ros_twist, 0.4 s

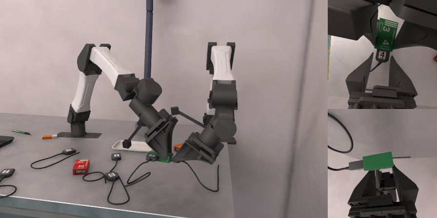R 413 114 69, 27 68 -68, -96 22 -16, 44. L 420 151 71, 0 -54 -84, -97 21 -14, 46. Camera 1211 153 411, -97 -6 -24, -6 100 1

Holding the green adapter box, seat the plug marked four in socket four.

right_twist: {linear: {x: 0.001, y: 0.003, z: 0.007}, angular: {x: 0.01, y: 0.00, z: 0.01}}
right_gripper: {position: 0.034}
left_twist: {linear: {x: 0.003, y: 0.034, z: 0.041}, angular: {x: -0.01, y: 0.01, z: 0.04}}
left_gripper: {position: 0.045}
